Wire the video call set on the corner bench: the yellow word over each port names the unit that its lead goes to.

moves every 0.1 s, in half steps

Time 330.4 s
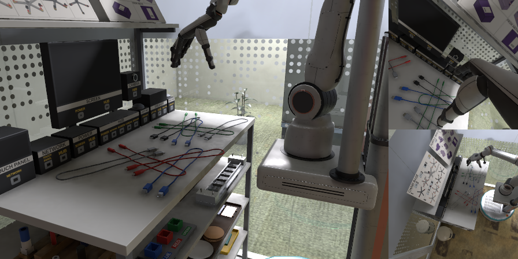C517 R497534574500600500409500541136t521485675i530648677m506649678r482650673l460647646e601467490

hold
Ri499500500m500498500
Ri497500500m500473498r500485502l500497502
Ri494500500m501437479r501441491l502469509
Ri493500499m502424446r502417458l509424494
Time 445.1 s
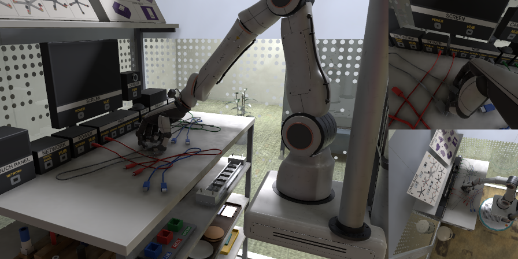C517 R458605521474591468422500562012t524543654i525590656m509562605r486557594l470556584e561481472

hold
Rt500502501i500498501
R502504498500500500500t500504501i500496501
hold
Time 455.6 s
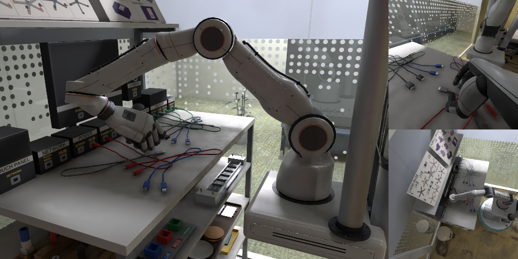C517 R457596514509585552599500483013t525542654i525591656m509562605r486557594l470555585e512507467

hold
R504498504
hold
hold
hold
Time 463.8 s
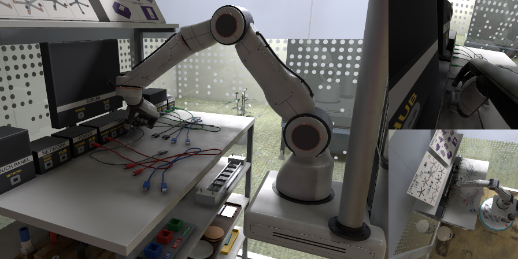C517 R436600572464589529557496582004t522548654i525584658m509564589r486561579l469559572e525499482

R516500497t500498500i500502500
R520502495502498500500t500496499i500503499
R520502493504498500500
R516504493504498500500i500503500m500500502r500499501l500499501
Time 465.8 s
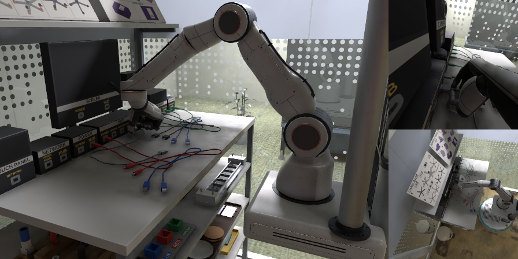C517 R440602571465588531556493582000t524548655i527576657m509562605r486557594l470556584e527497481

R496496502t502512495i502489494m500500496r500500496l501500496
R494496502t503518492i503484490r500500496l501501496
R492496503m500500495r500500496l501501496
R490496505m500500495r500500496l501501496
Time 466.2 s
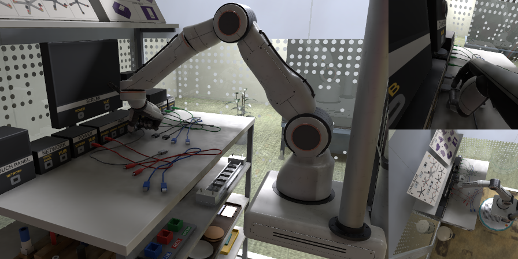C517 R439602571465588531556493582000t524549654i528576657m509562599r486557588l470557579e527498481

R488496505r500501496
R486494505m500500496r500501496l500501497
R484494507m500500496r500501496l500501497
R482494507
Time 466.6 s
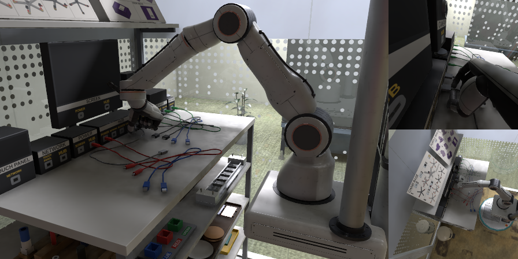C517 R439602571465588531557494582000t523549654i528576657m509562595r486558584l470558576e527498482

R480494507m500500496r499501497l500501497
R478494508
Rm500501497r499502498l500501498
R480494507502498500500
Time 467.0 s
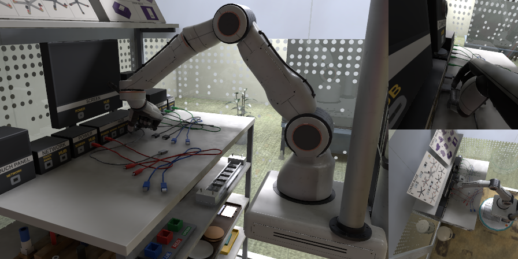C517 R439602571465588531557494582000t523550654i527576657m509563590r486559580l469559573e526498482

Rm500502498r500502499
hold
R482494507t504516493m500501500
R492496505t503510496i501491494m500499504r500500502l501499502
R502496500t502500499i498505498m500497510r500499505l501499505
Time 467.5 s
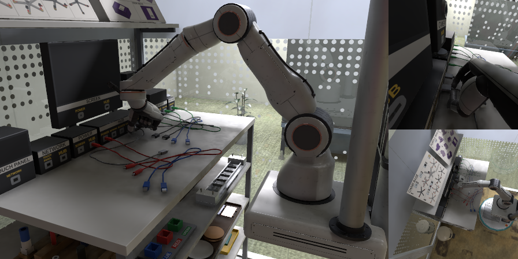C517 R439602571464588531557494582000t523550654i527576657m509564589r486560580l469559572e527498482

R506498498t502493501i498514499m500499509r500499508l502496508
R510498497t501491502i497516500m500499507r500498506l501497509
R514498495t500492501i498512501r500499503
R518494493t500497500i499504501m500500503r500500503l500500504
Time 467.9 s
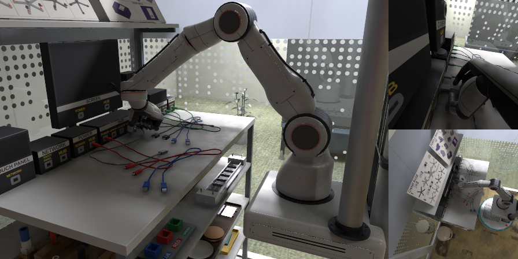C517 R440602570464588532556493583014t524542655i524592656m509562600r486558589l470555583e528497481

R523484490m499500505r500500503
R527472488500498500500i500499500r500500503
R527470490498490496500r500500503
R522472494493480492500r500499502
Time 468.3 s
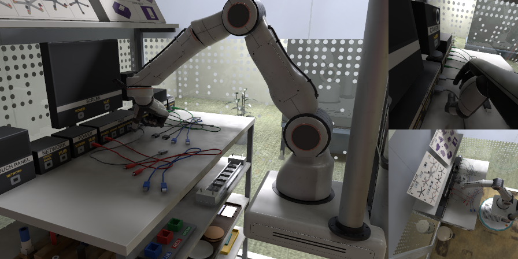C517 R445597568464588530553493584015t524541655i524593657m508561605r486558592l470555584e534492479

R516480497493472490500
R512484499493466490500
R510488499493464488500
R510488501495464488500
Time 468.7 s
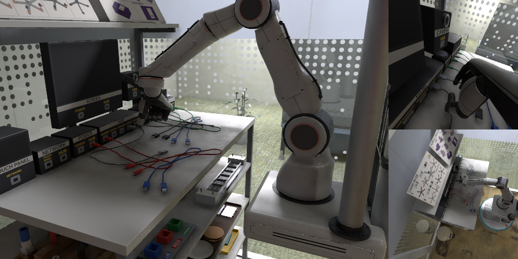C517 R448594567465592519535494594015t524541655i524593657m508561605r486557593l470555584e542488478

R510492501497464490500
R508490501497464490500
R510492499497464490500
R510490501497464492500
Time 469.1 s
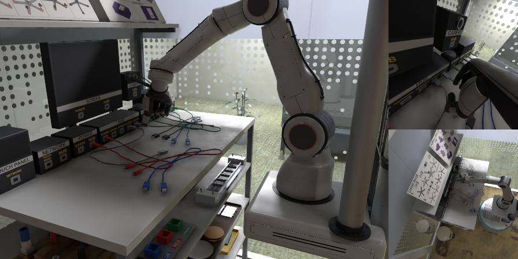C517 R450593567471595506504495600015t524541655i524593657m508561605r486557593l470555584e547486478

R510492501498464494500
R510492501500464494500
R510494501500464496500
R508496499500466498500
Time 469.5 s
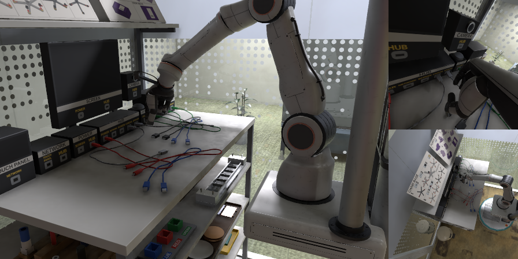C517 R451592566475597498476496597015t524541655i524593657m508561605r486557593l470555584e551485479

R508496501500470498500
R508496501500474500500
R508496501498476500500
R508498501498476500500
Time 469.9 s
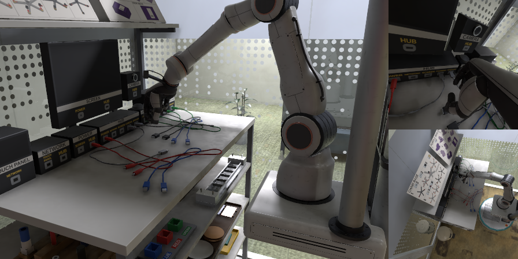C517 R453592567477597493457496590015t524541655i524593657m508561605r486557593l470555584e553485480

R506500500498476502500
R508500499498476502500
R508500499496476502500
R506500500496474502500
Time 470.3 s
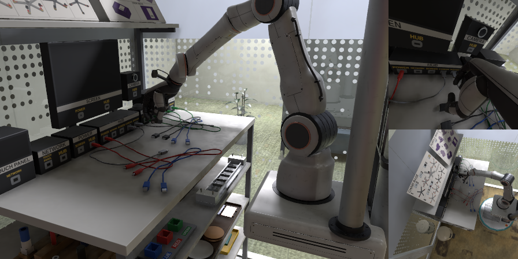C517 R454592567478597487441497581015t524541655i524593657m508561605r486557593l470555584e554485483

R506500500496472502500
R508502499494468504500
R508502501492464507500
R508502501490462507500
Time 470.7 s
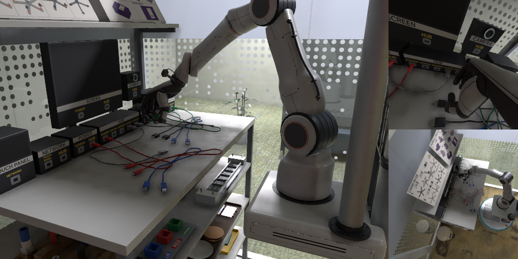C517 R455592566480596479424498565015t524541655i524593657m508561605r486557593l470555584e553488488

R508502501488462507500
R508504499486464505500
R508506499486464505500
R508506499484464505500
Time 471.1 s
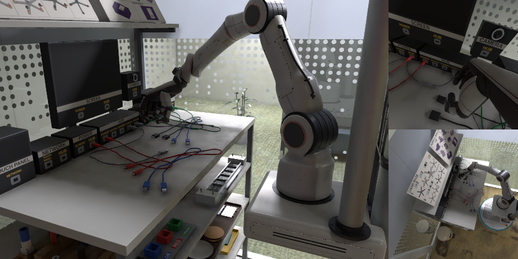C517 R456593566483593468410499544015t524541655i524593657m508561605r486557593l470555584e550493499

R510506499484464503500
R510506499484464503500
R510508499482464501500
R512512499484468499500
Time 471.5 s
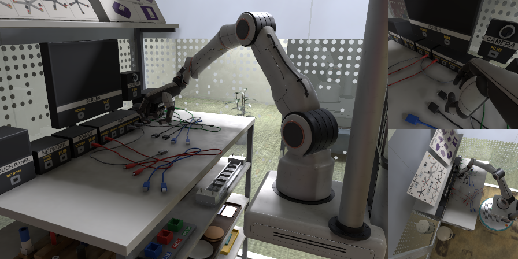C517 R458594566490589455402499519015t524541655i524593657m508561605r486557593l470555584e545504511

R514514499486472499500
R512508497490482501500
R506504498
R504498496498498498500
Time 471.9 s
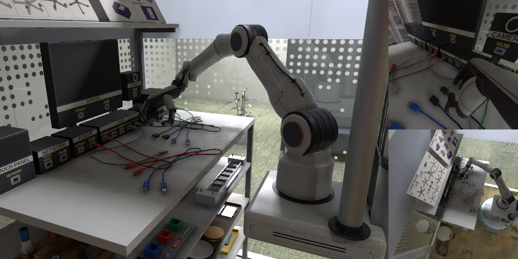C517 R461596566498585447400499502015t524541655i524593657m508561605r486557593l470555584e543511517

hold
hold
hold
hold
R500500498
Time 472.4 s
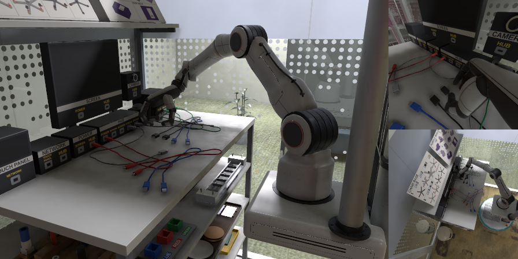C517 R461596565499585447400500502015t524541655i524593657m508561605r486557593l470555584e542511518

R500500496
hold
hold
hold
R501506480
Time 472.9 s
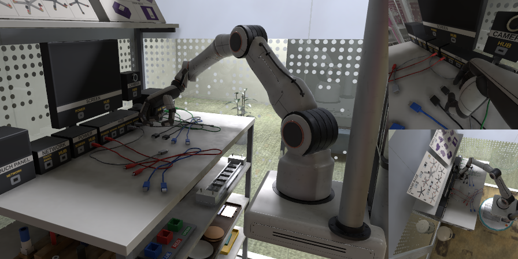C517 R461596565499585447400500502015t524541655i524593657m508561605r486557593l470555584e542511518

R499518462500502500500
R499528462
R500534474
R501534486
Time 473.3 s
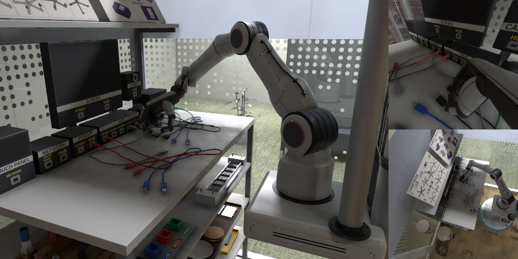C517 R461602559499585447400500503015t524541655i524593657m508561605r486557593l470555584e542508515

R502526494
R502512498
hold
hold
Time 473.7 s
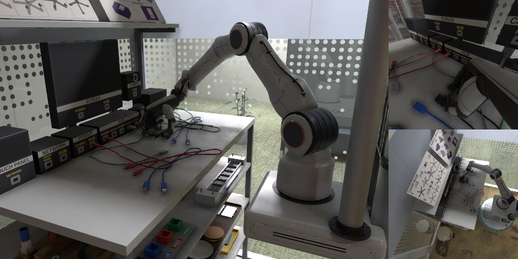C517 R460605558499585447400500503015t525541655i525592656m508561605r486557593l470555584e542509515

Rt500505498i501496499m500501499r500500498l500501498
Rt500510497i501491497m501500496r500500496l501500496
R502508498t501513495i502488495m501500495r500500496l501501496
Rt500511496i501490496m500500495r500500496l501501496
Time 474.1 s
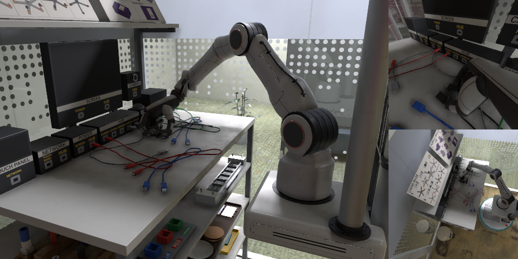C517 R460605558499585447400500503005t526547652i526586654m509561601r486557590l470556581e542509515

R502494498t500509497m500500495r500500496l501501496
R502478498i501492498m500500496r500501496
R502464498502508500500t500508498m500500496r500501496l500501497
R504458498510520501500t500504499i501495499m500500496r499501496l500501497
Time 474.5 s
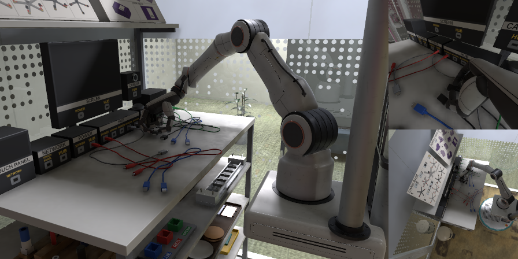C517 R460601558497585448400501507004t525549653i525586655m509562595r486558584l470558576e543507514

R504462498514530499500t500504499i501495499m500500496r499501496l500501497
R502468496516534497500t501505498i501494498m500501496r499501497l500501497
R498474496516534497500t501507498i501492497r500502498l500501498
R494474494516534497500t501508497i501491496m500502498r500502498
